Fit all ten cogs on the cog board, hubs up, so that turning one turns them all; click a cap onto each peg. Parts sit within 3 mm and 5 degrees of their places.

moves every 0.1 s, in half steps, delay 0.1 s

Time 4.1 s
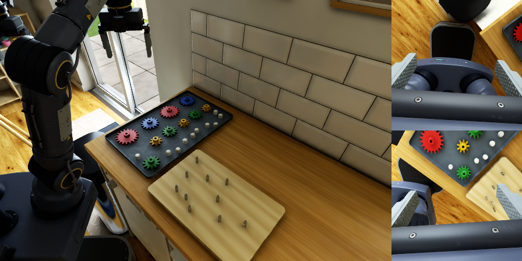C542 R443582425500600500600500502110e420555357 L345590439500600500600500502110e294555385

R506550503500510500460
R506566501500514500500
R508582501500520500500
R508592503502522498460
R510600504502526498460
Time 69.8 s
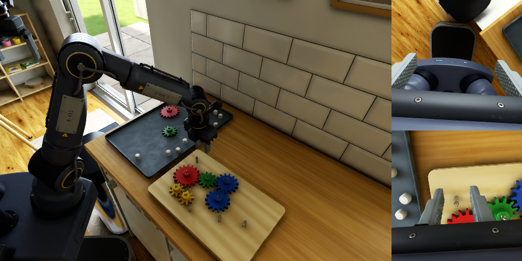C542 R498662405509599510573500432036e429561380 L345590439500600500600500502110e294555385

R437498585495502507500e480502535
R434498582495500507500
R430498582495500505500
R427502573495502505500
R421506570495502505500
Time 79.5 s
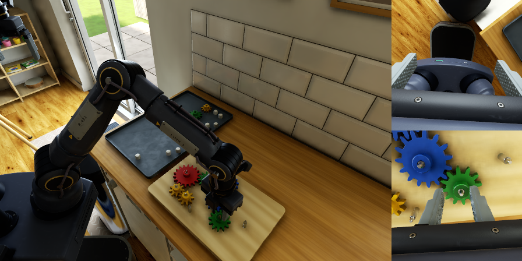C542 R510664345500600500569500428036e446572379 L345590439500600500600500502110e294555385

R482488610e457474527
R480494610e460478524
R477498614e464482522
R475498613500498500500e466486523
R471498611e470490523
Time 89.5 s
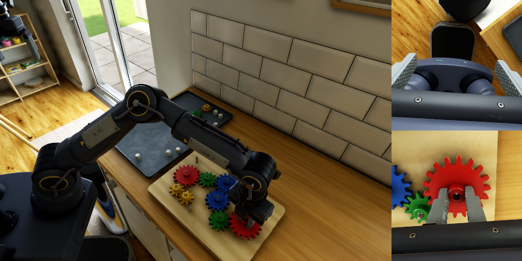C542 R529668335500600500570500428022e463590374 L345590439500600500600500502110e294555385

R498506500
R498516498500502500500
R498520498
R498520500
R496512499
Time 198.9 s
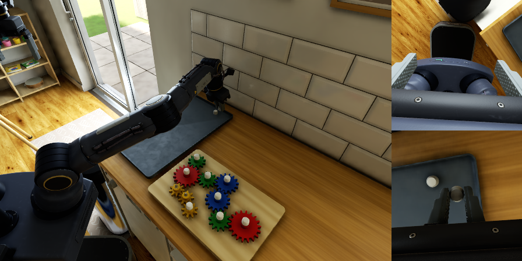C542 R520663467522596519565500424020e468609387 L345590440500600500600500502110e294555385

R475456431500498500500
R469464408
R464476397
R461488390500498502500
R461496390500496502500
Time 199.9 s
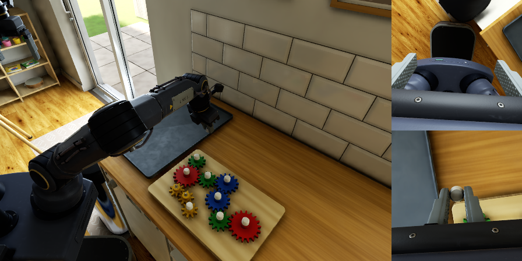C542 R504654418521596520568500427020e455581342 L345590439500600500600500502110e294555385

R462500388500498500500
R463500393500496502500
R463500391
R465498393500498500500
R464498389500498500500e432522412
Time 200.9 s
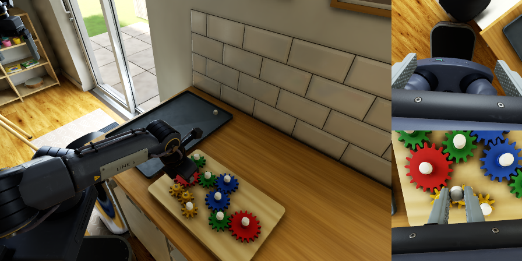C542 R486656361521595521571500430020e416584298 L345590439500600500600500502110e294555385

R493524483
R498518498
hold
hold
hold
R498512500498500498500
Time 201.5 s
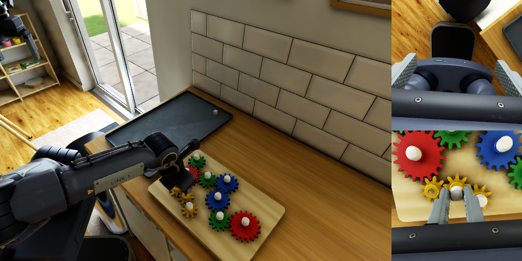C542 R485660359520596521572501430020e416585297 L345590439500600500600500501110e294555385

R496526499
R496528501
R498522502
R498518500
R498516498
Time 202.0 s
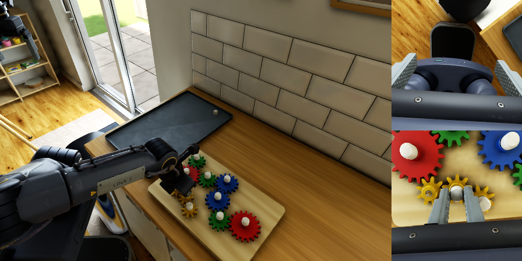C542 R485666359521596521572499430020e417585297 L345590439500600500600500502110e294555385

R498516500
R498516500
R498510500
hold
hold
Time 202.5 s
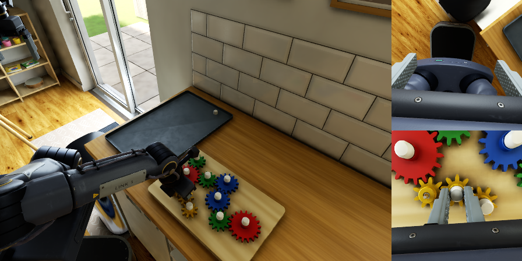C542 R485668359521595521572499430020e418586297 L345590439500600500600500502110e294555385

R498502500e503506496
R496496499
R496494499
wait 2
R496494499500500500515
R496494499500500500512
hold
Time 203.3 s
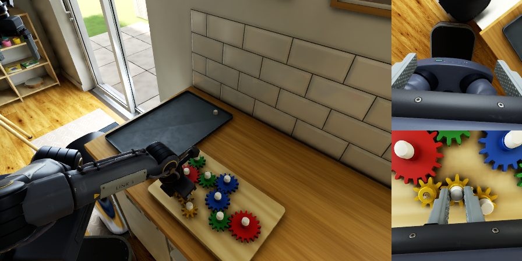C542 R485668359521596521572499430020e418586297 L345590439500600500600500502110e294555385

hold
hold
hold
R500492500
R500476502
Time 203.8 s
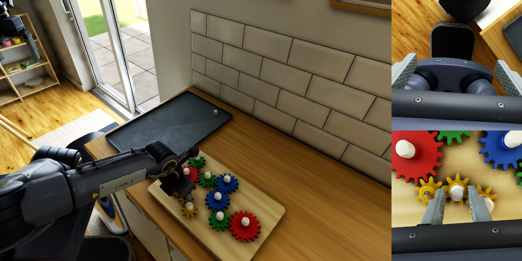C542 R484667359521596521572499430032e418586297 L345590439500600500600500502110e294555385

R503466519
R509462546
R518472574
R525484595e567474558
R527494606e576478569
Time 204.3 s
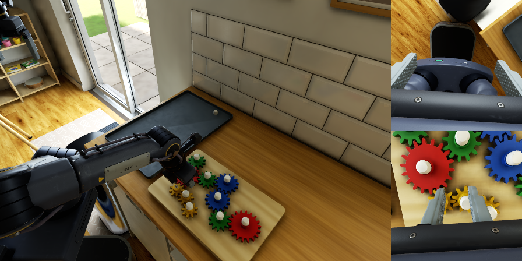C542 R488660370521596520572499430032e426580306 L345590439500600500600500502110e294555385

R527496608
R524496609
R526496612502500498500
R527498608e563502582
R527498608e564514578
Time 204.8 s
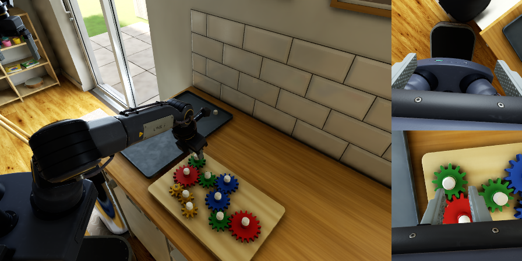C542 R495660400521596521572499430032e444576328 L345590439500600500600500501110e294555385

R527498608
R527498606
R527498608
R527498608502500498500
R527498606
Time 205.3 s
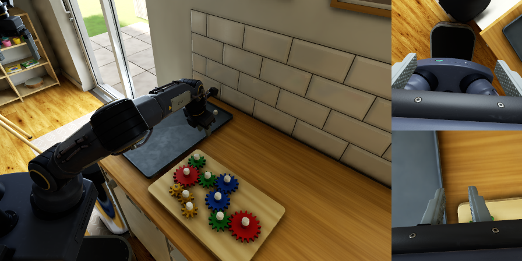C542 R503660429521596521572500430032e460585350 L345590439500600500600500501110e294555385

R527498608
R526498610
R527498606
R527504606
R527510606
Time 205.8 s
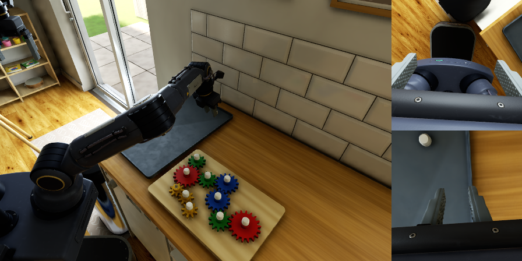C542 R510660458521595521572500430032e468599376 L345590439500600500600500502110e294555385

R523524593
R518538576
R512544549
R508540524
R503528507502500498500
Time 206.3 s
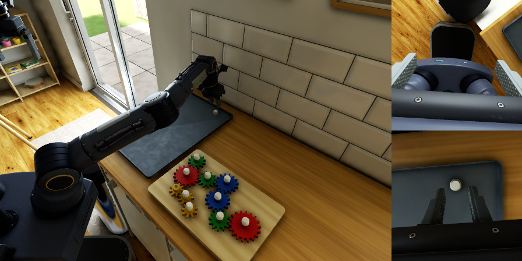C542 R515667478521595521572500430032e466611395 L345590440500600500600500502110e294555385

hold
hold
hold
hold
R499516496
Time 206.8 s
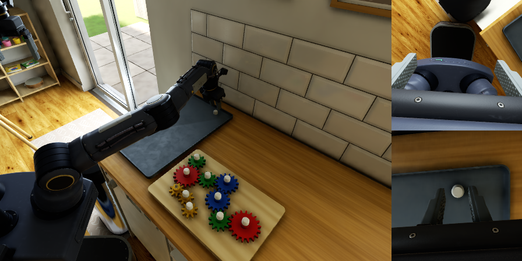C542 R515671479521595522572500430032e466614396 L345590439500600500600500502110e294555385

R497532495
R497538495
R498528498
R498516498
R498506498
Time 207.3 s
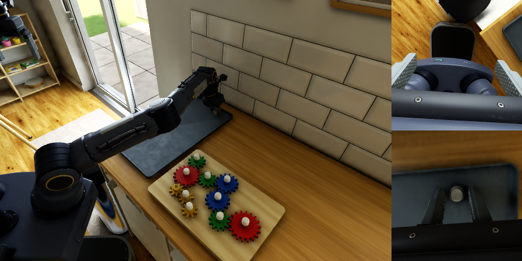C542 R515678478521595522572500430032e468617395 L345590439500600500600500502110e294555385

hold
hold
R498496498500500500468
hold
hold
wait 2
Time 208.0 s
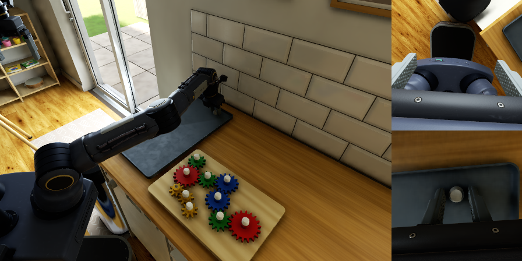C542 R515679478521595522572500430022e468617395 L345590439500600500600500502110e294555385

hold
R496496497
R496484497
R498468498
R497452493
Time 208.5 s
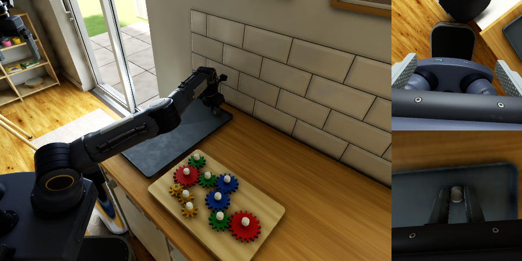C542 R515676478521595522572500430020e467616395 L345590439500600500600500502110e294555385

R494444489
R493448483
R491464480
R494482487
R497492493
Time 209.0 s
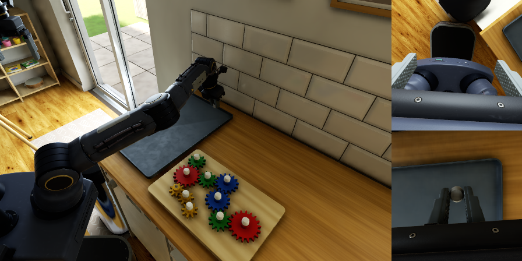C542 R514666475521595522572500430020e467610391 L345590439500600500600500502110e294555385

hold
hold
R495478491
R491458480
R483448457
R475452431
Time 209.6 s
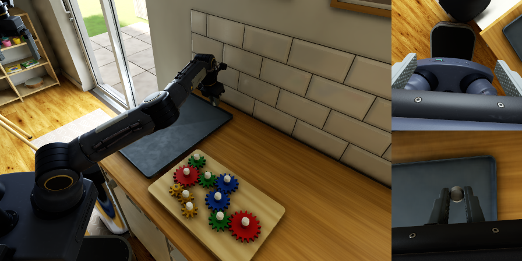C542 R513660471522595522572500430020e467605386 L345590440500600500600500502110e294555385

R469464408
R462478398
R459490394
R459494392e464436401
R460496390
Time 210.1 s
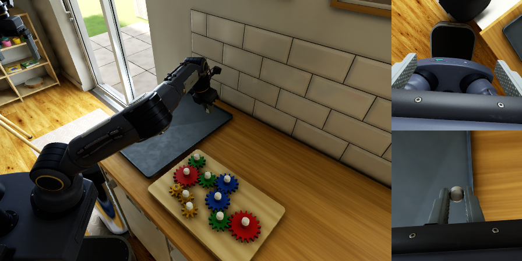C542 R504654445522595522571500430020e463588359 L345590439500600500600500502110e294555385

R459498392
R461500392
R460498388
R460498390
R459498392e435476418
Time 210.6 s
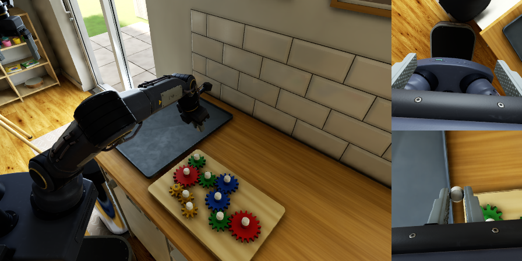C542 R494654417522595522572500430020e446574338 L345590439500600500600500502110e294555385

R461498390e440494409
R463498391e441508403
R461498390e439518401
R461498390e435528402
R461498390e429534405
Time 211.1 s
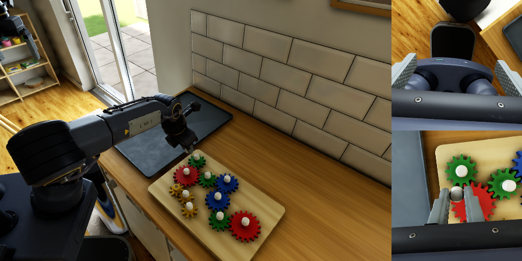C542 R485654391522595522572500430020e433574318 L345590439500600500600500502110e294555385

R461500392e423538412
R465506405e429538427
R474512425
R483520455
R493524481
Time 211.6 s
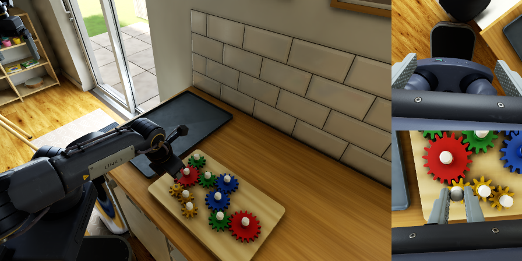C542 R477656368521595522572500430020e415583298 L345590439500600500600500502110e294555385

R499518496
hold
hold
hold
R498514502
R498528502
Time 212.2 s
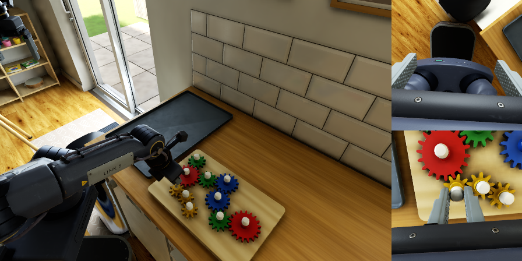C542 R477660367521595522572500430020e415584297 L345590439500600500600500501110e294555385

R496530501
R496522499
R498518500500500498500
R498516500e509508497
R498516500
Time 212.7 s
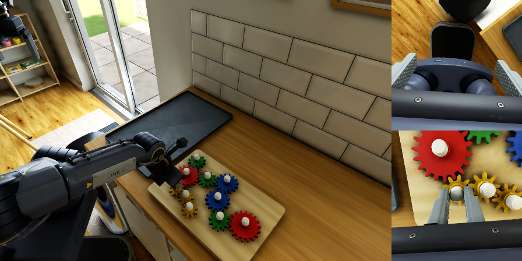C542 R477667367522595522572500430020e417585297 L345590439500600500600500502110e294555385

R500514500
R498510500
hold
hold
R498502500
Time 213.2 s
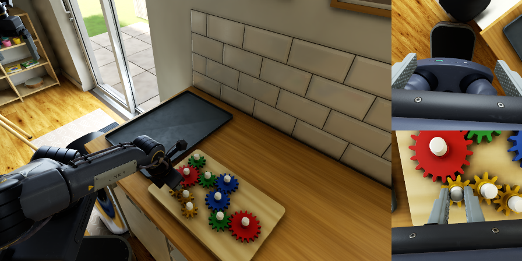C542 R477668367522595522572500430020e417585297 L345590439500600500600500501110e294555385

R496496499
hold
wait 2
R496496499500500500515
R496496499500500500512
hold
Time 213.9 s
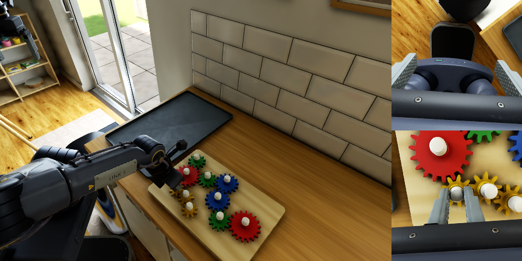C542 R477668367522595522572499430020e417585297 L345590439500600500600500502110e294555385

hold
hold
hold
R500490500
R500474500
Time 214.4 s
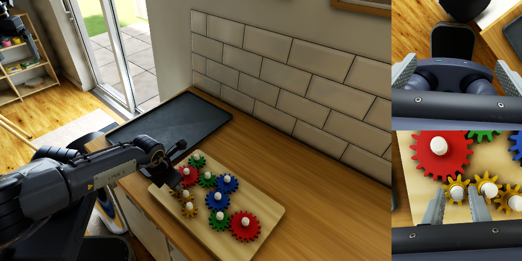C542 R476668367522595522572500430032e417585297 L345590439500600500600500502110e294555385

R498452500
R494432499
R484416497500500500540e467498492
R466404496500500500540e457500489
R448416497500500500540
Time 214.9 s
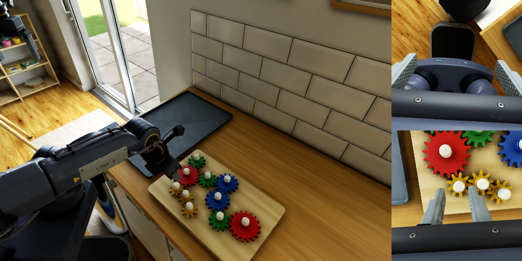C542 R474651367522595522572499430032e411584296 L345590439500600500600500502110e294555385

R432440497500500500540
R432466497500500502531
R446486495
R468496497
R484500499
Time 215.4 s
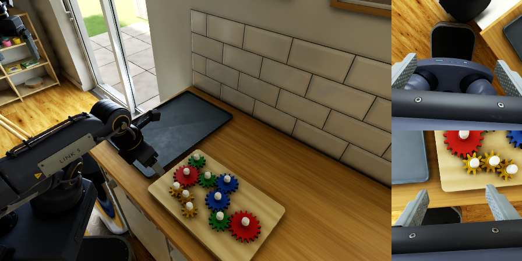C542 R459640366522595522572499430080e397585293 L345590439500600500600500502110e294555385

hold
hold
hold
hold
hold
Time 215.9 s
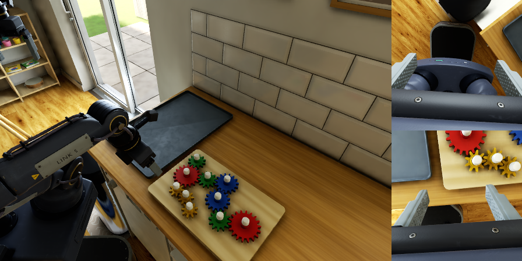C542 R459640366522595522572500430080e397585293 L345590439500600500600500502110e294555385

hold
hold
R500500500
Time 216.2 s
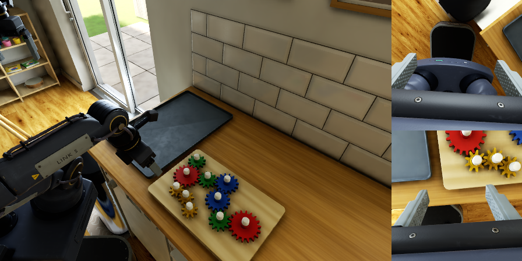C542 R459640366522595522572500430080e397585293 L345590439500600500600500502110e294555385

hold
hold
hold
hold
hold
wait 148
done
